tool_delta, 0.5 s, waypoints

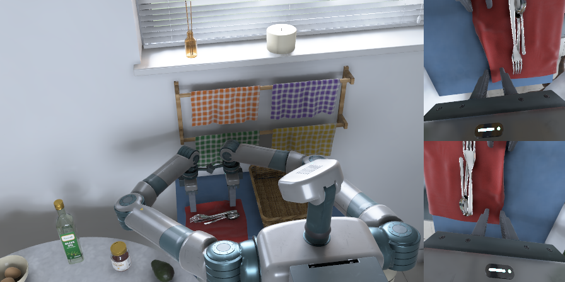R 20 1342 1441, 0 100 0, -10 0 100, 31. L -142 1341 1416, 0 100 1, 10 1 -100, 32. Base. Camera 1364, -3 58 81, 100 5 0

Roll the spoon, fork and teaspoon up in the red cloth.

R500499514500499500500 L500501514499499500500 B500500500
